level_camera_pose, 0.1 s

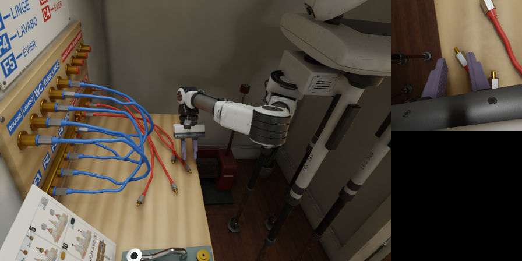R 57 639 692, 13 88 -45, -98 4 -20, 29. Camera 709, 7 60 80, 99 -12 0
R514660423513588455402504480029

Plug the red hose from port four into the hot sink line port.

R514660423513588455402505480029
